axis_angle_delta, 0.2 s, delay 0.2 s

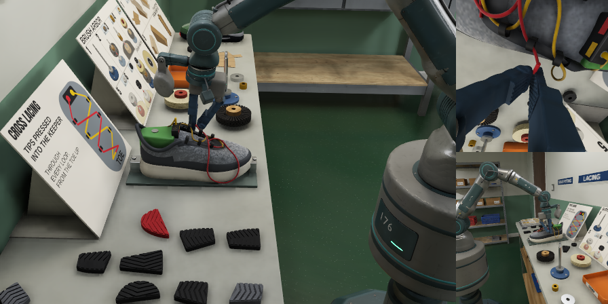R 580 -301 944, 6 -15 -99, 93 -36 11, 2. Base. Camera 849 650 1502, -29 -79 -54, -94 34 2

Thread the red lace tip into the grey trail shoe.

position: -0.8 -2.8 1.5; rotation: 0.99 0.02 0.12 4.0; gripper: 0.0
base: 0.0 0.0 0.0
